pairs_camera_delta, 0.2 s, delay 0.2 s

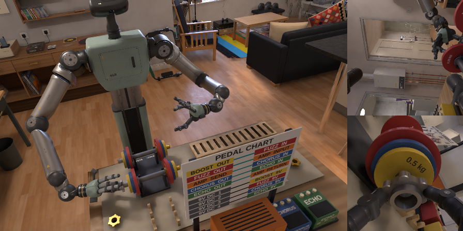R -249 326 1091, 99 -10 11, 4 -52 -85, 40, tips 0 -29 144, 23 78 145, 0 28 146, -23 77 145. L 16 18 1150, -87 31 -38, 5 83 56, 100, tips 0 60 145, 23 -102 129, 0 -58 146, -23 -102 129. Base. Camera 980, -8 -81 -59

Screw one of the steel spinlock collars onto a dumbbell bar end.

R: position x=-2 y=+1 z=-1 rotation rx=+0.1 ry=+0.0 rz=+0.1 grip=+1 thumb thumb_x=+0 thumb_y=-1 thumb_z=+0 index index_x=+0 index_y=+0 index_z=+0 middle middle_x=+0 middle_y=+1 middle_z=+0 ring ring_x=+0 ring_y=+0 ring_z=+0 | L: position x=+0 y=+0 z=+0 rotation rx=-0.1 ry=+0.1 rz=-0.1 grip=+1 index index_x=+0 index_y=+0 index_z=+0 middle middle_x=+0 middle_y=+0 middle_z=+0 ring ring_x=+0 ring_y=+0 ring_z=+0 | base forward=+0 left=+0 turn_left=+0.0
